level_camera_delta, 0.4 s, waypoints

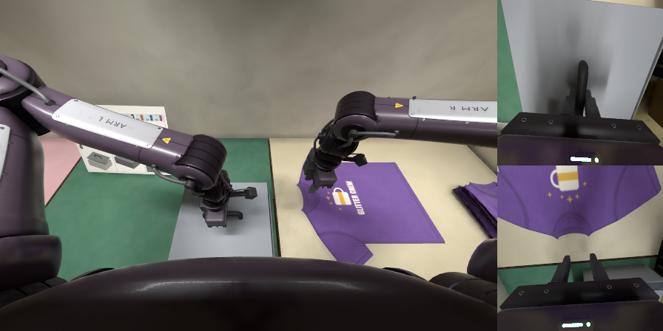R 208 493 268, -1 100 0, 0 0 -100, 37. L -80 513 168, 0 100 0, 1 0 -100, 16. Base. Head 0 55. Camera 659, 0 82 57, 100 0 0

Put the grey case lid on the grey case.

R500500500500500500500 L508503467499500500484 B500500500
